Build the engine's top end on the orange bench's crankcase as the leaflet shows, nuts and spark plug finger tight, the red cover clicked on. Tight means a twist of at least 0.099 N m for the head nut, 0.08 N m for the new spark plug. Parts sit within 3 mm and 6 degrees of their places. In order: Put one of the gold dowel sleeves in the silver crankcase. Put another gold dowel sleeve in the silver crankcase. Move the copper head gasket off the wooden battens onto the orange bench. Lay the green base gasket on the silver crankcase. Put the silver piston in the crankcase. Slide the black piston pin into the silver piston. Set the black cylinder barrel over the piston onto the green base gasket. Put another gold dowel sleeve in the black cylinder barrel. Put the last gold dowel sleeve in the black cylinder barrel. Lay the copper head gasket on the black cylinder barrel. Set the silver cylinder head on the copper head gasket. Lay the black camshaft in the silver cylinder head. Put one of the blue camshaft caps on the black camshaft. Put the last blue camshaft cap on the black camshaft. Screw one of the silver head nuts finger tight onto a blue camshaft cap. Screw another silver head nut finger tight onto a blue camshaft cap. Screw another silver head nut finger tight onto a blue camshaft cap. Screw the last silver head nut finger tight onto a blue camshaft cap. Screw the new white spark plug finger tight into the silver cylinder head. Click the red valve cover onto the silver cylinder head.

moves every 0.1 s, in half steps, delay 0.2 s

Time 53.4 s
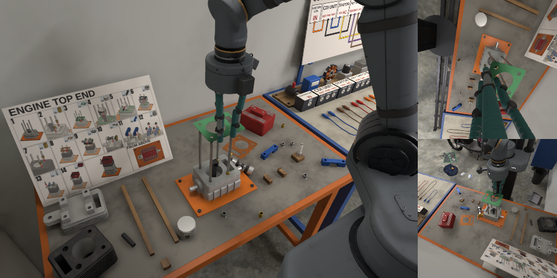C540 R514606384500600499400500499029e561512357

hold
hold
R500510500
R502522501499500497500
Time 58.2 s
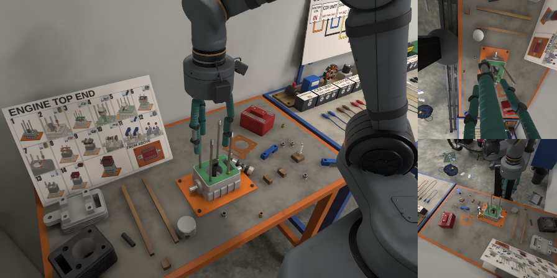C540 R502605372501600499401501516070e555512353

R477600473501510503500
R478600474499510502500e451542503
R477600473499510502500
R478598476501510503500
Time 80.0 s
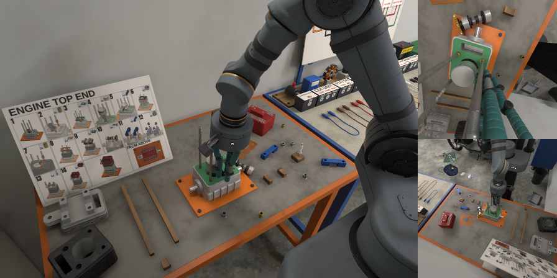C540 R516642381496600505600504500015e550521361

hold
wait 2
R503500497504500502500
R505502493508498506500
R507502488514498508500
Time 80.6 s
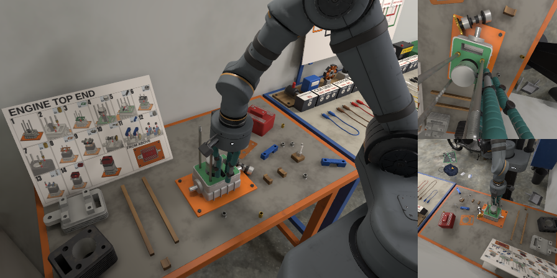C540 R516641381496600505600504500022e550521361

R511500485516498509500
R508500486514498508500
R505500489510498506500
hold
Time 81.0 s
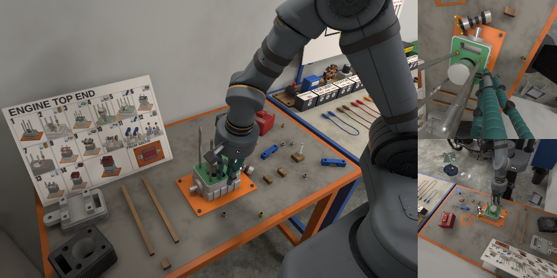C540 R517642379492599513600508501022e553520357

hold
hold
R500502500
R500500500500500500484
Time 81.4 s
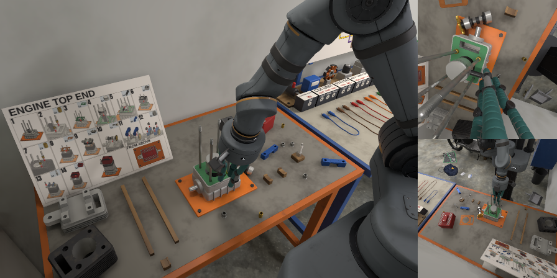C540 R518642377488598519599511503022e556520353

R500500500
R500500500
hold
hold
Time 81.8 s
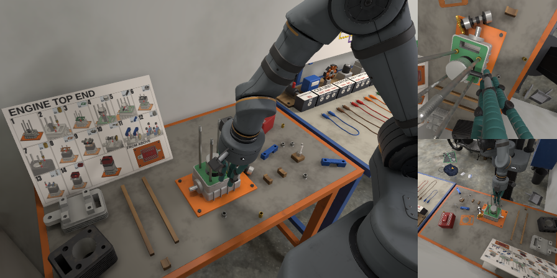C540 R518642377488598519599511503014e556520354

hold
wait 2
R499500502
R497500507
R494500508
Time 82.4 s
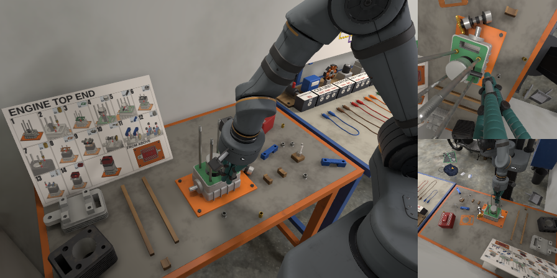C540 R518642377488598519599511503003e556520354

R494500510
R494500510
R494500510
R494500510
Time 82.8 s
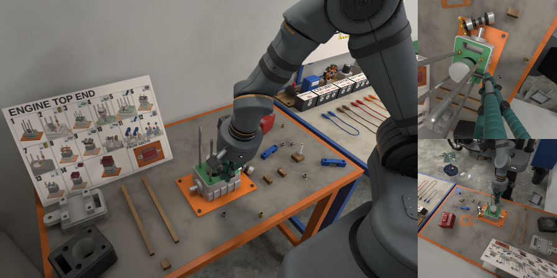C540 R517642379488598518599511503003e555520355

R494500508
R494500508
R494500510
R494500510500502500500
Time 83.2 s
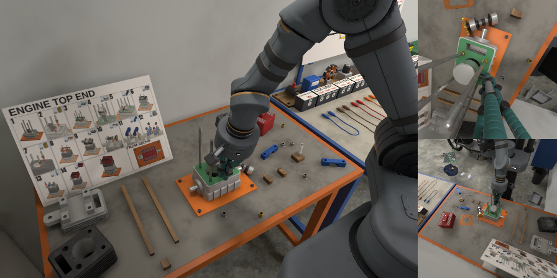C540 R515642381489598518599511503003e554520356

R494500510
R494500510
R495500511
R497500507
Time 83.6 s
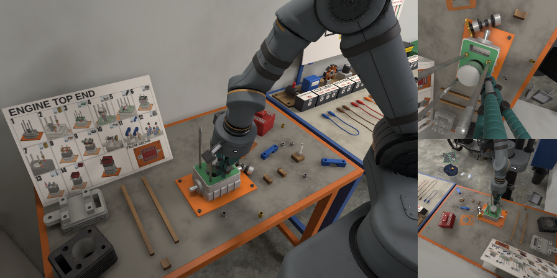C540 R514642383489598518599511502003e553521357

hold
hold
R502498494496500498506
R509494484493500497500
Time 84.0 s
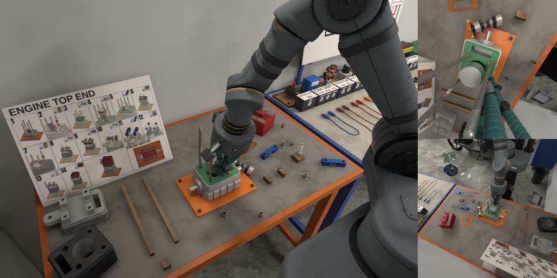C540 R514642384489598518599511502003e552521358

R518486473488500493500
R522478462484498491500
R519478465484498491500
R514482476486500492500
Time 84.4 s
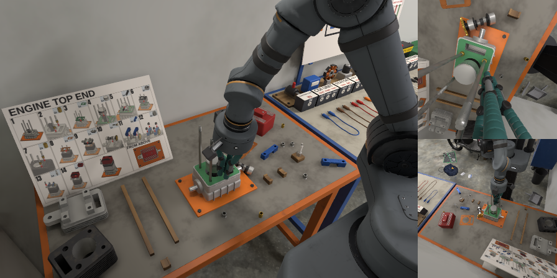C540 R516640381491599513600508502008e552519358

R507490488
R502496494
hold
hold
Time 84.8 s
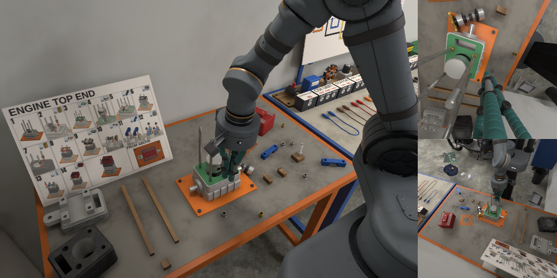C540 R519637376496600504600504502008e554516358

R499486502500500500540
R499466502500500500540
R500436500500500500540
R500414500500500500540
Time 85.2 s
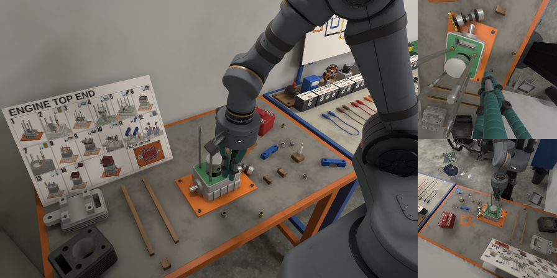C540 R518635376496600504600504502008e555516357

R500402500500500500540
R498400499499500497540
R489406495499500497540
R475420487499502497540
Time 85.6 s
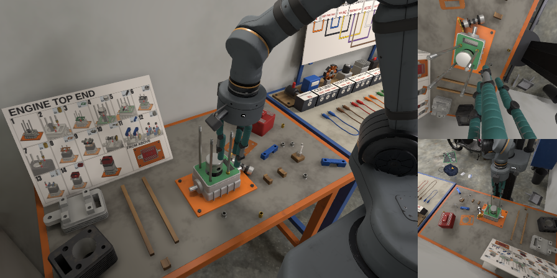C540 R519616375495600504600505502043e565510352

R450448475499504497540
R428476466499506497540
R412498457499506497540
R406512455501506498540
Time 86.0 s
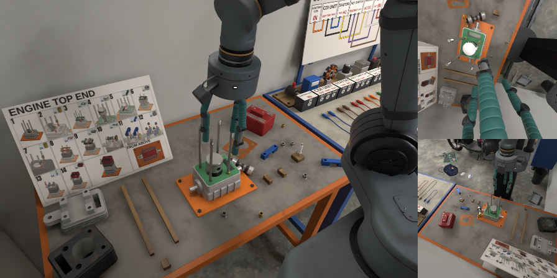C540 R511601372496600503600504500078e567508349

R411528454500506500532
R414542456497506501500
R417552459497506501500
R419558460499506502500
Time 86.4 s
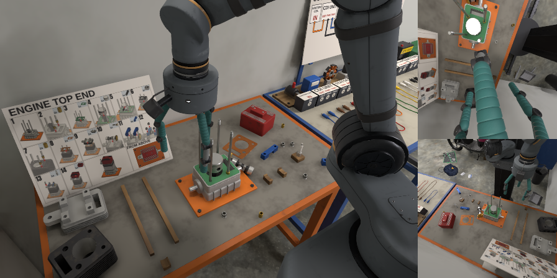C540 R492605362498600503600502495114e550511348

R421560461499506502500
R421562461499504502500
R421562461499504502500e422550485
R421562461499506502500
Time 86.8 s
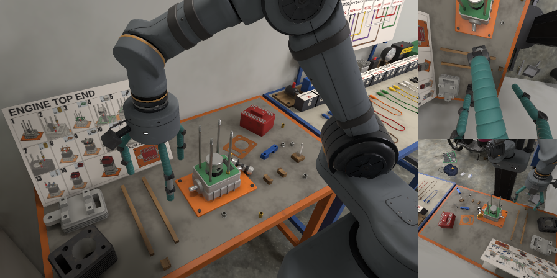C540 R475617354499600501599501490124e530518346

R423562462499506502500
R421562461501506503500
R419562460501506503500
R421560461499504502500
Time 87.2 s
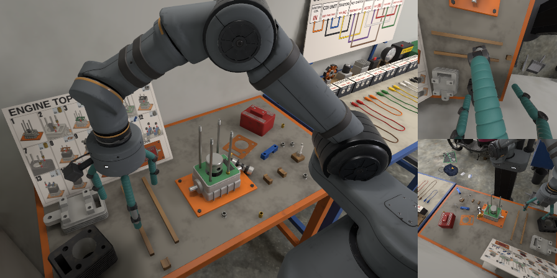C540 R458630345501600501599500486124e512529342

R424558464499504502500
R429556466498504504500
R445542475500504504500
R465526485
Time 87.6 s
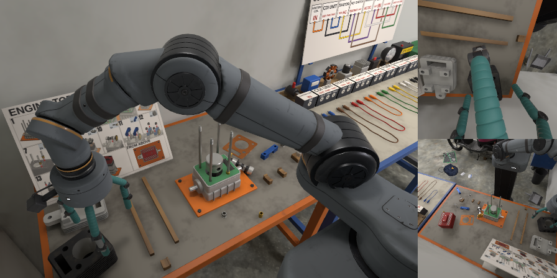C540 R443641338501600500598499483124e495543336

R483512495
R494504500499500502500
hold
R500500500
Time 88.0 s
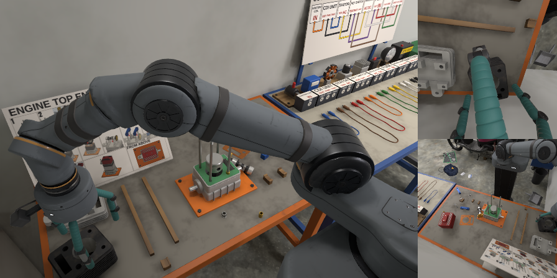C540 R435648334500600501598500481124e488551333

hold
R500506500
R500514500
R500524500
R500530500
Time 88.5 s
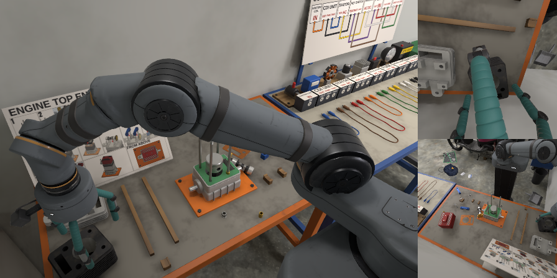C540 R435648334500600500598500481124e488551333

R503534499
R501532498501500503500
R502526501
R499516502
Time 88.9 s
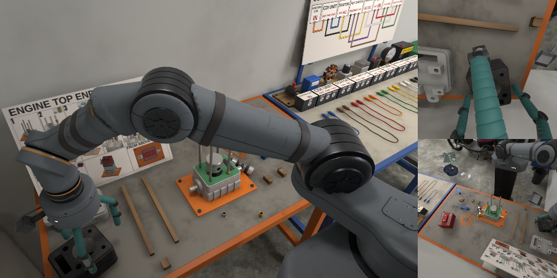C540 R435655334500600500598500481124e487554333

R499508502
hold
hold
hold
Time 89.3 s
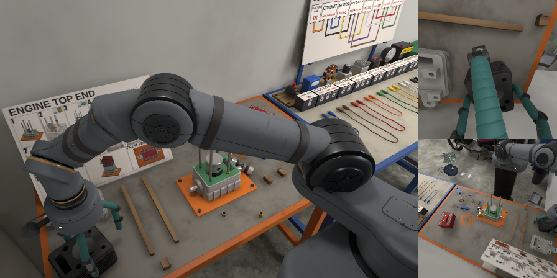C540 R435659334499600501598501481124e487556333

R501500498500500500460
R500500500500500500460
R500500500500500500460
R500500500500500500460
R500500500500500500460
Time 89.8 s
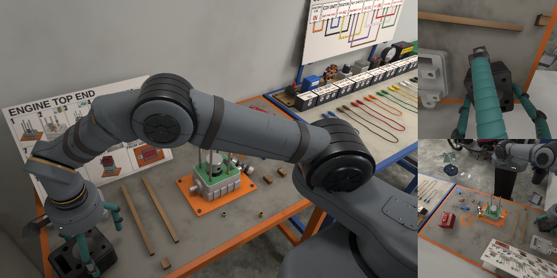C540 R435659334499600501598501481121e487556333

R500500500500500500490
R500500500500500500490
R500500500500500500490
hold
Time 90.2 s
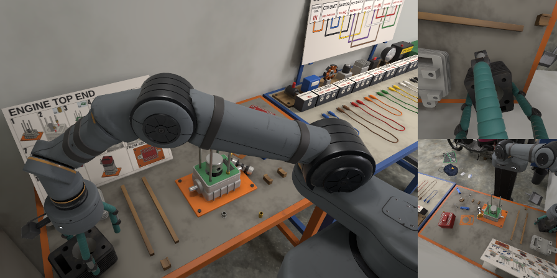C540 R435659334499600501598501481108e487556333

hold
hold
hold
R500492500
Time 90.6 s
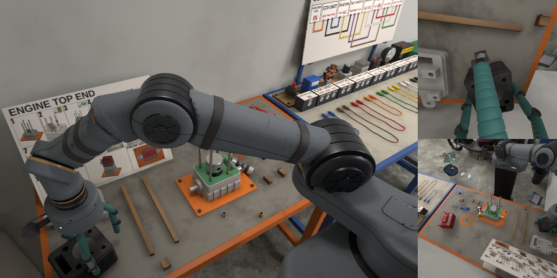C540 R435659334499600501598501481107e487556333

R502482501500498500500
R509466504500488500500
R521446507497474501500
R535434510496456505500
R551424517497442503500
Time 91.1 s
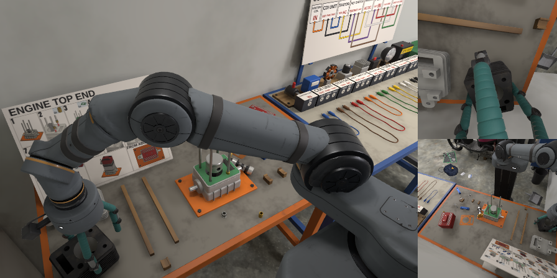C540 R436658334501600502598500483107e487555333

R559426520497436501500
R560432518496434500500
R562438517496432500500
R561438519497430501500
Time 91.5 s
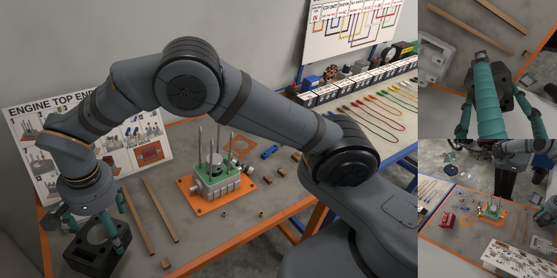C540 R446644338499600502597500526107e498542336

R561438521498432499500
R561438519497432497500
R561438519496432498500
R561438519496432498500
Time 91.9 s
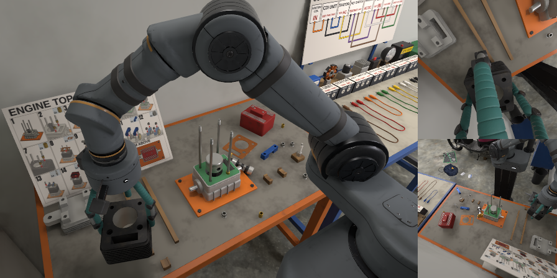C540 R459634342499600502570500571107e511530340

R563438520496432498500
R561440519497432497500
R561440519497432497500
R561440519499432497500
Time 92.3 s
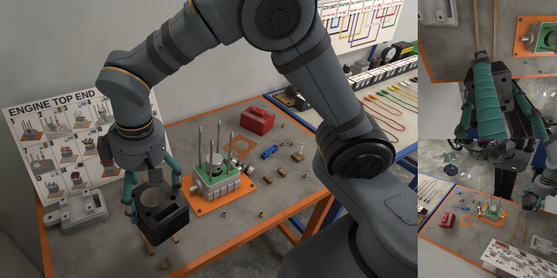C540 R472622346498600501524500597107e525521343

R564440518499432497500
R564438518500432496500
R561438519498430495500
R560440518500432496500
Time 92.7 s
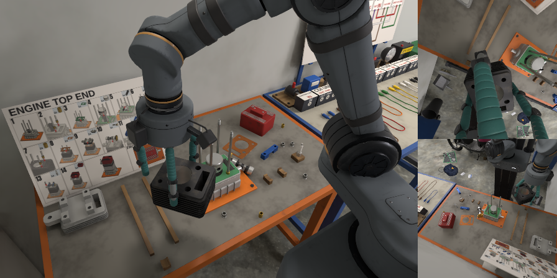C540 R485611350498600501472499596107e540513344

R560444518499436497500
R556446517499440497500
R544458514500454496500
R527470509502470496500
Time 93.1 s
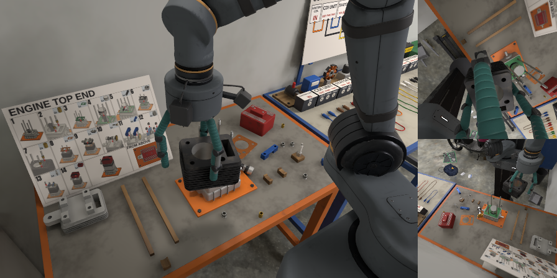C540 R497600354498600500428499569107e555509345

R512482503502486496500
hold
hold
R501490498503500497500
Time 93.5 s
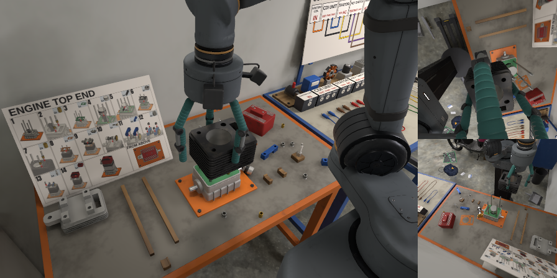C540 R504595356498600499413499549107e561508346

R503488499504500495500
R503490499
hold
R502492501
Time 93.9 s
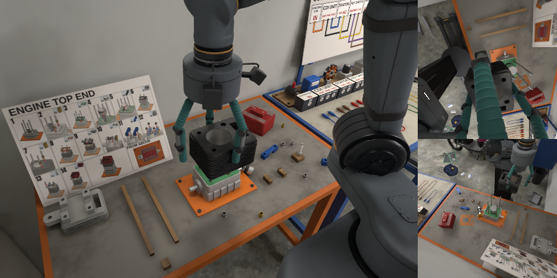C540 R504595356499600499413500549107e561508345

R502490510
R502490522
R501490544502498496500
R501490561
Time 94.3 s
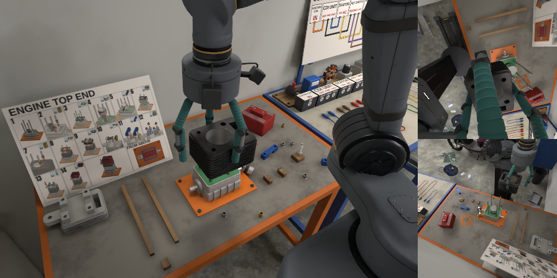C540 R504595357500600499413500549107e560508346

R501490572
R500492574
R500490574503500497500
R500490574
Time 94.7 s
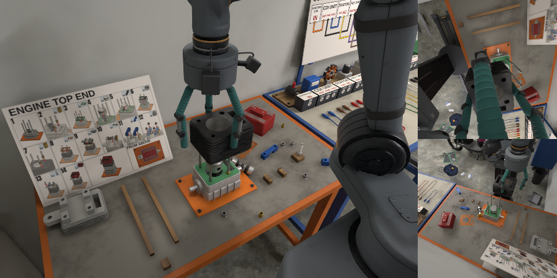C540 R504595369500600498413501548107e558509350

R501494565
R502498553
R502498531
R501496513
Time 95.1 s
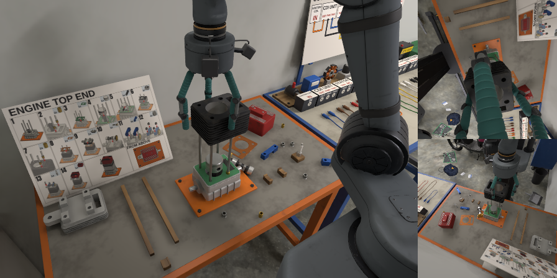C540 R504596385501600498412501548107e554512357

hold
hold
R503490499
hold
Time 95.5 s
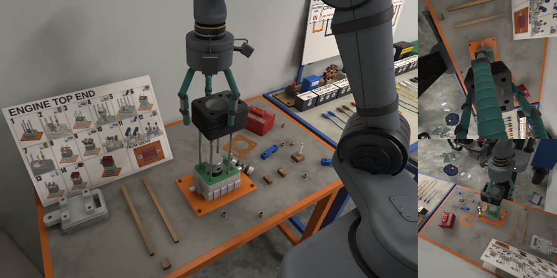C540 R503597390500600499413501549107e552513359

hold
hold
R504490495
hold
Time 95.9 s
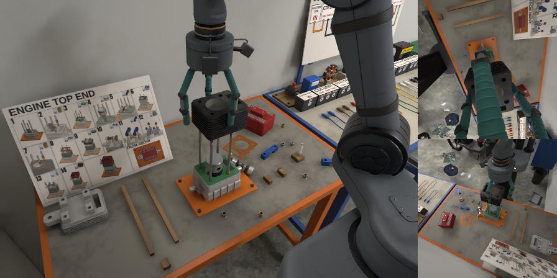C540 R503597390500600499413501549107e552513359

R504488495
hold
hold
hold
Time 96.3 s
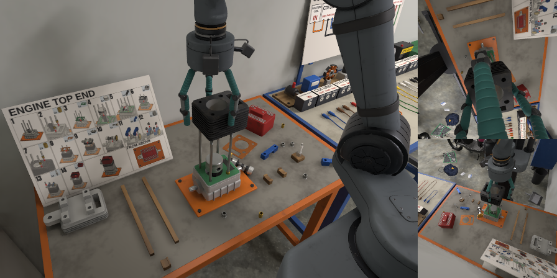C540 R504597390500600499413501549107e553513359

R501492498
R501496498501498498500
R501498498
R503500499
R503500497
R503500497
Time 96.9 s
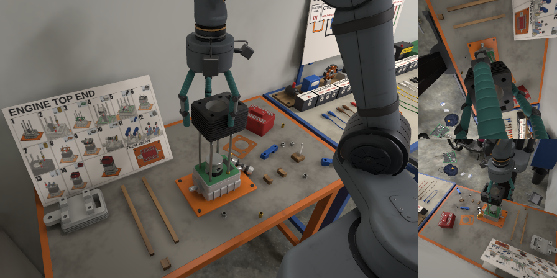C540 R504598390500600499412501548107e552513359

hold
R501492498
R501490498
hold
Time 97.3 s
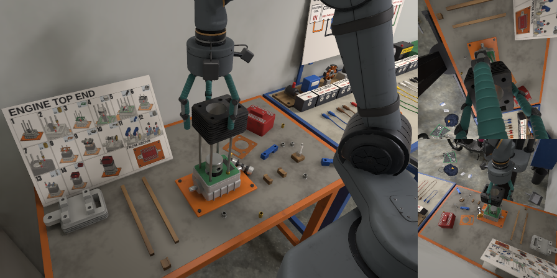C540 R504600390500600499412501548107e552513360

hold
R503502497
R503516497e501512507
R502538496e494514508
